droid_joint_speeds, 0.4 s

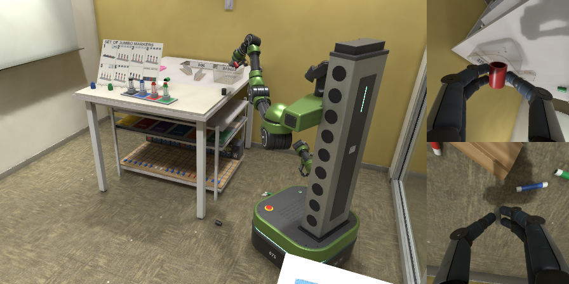R joints 30 -3 101 -40 -102 -88, 352 -456 162, 0 0 -100, 63 78 0, 6, tips 0 -12 146, 12 11 147, -12 11 147. L joints -31 97 45 -38 -108 -73, 764 -113 911, 64 -39 -66, 23 92 -31, 25, tips 0 21 145, 12 -21 146, -12 -21 146. Torso joints 10. Base. Camera -855 1327 1437, 70 -55 -45, -61 -79 2

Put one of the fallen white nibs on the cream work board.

[0.00, 0.00, 0.00, 0.00, 0.00, 0.00, 1.00, 0.000, 0.000, 0.000, 0.000, 0.000, 0.000, 0.000, 0.000, 0.000, 0.29, 0.10, -0.11, -0.09, 0.11, -0.81, 0.92, 0.000, 0.000, 0.000, 0.000, 0.000, 0.000, 0.000, 0.000, 0.000, 0.000, 0.000, 0.000, 0.000]
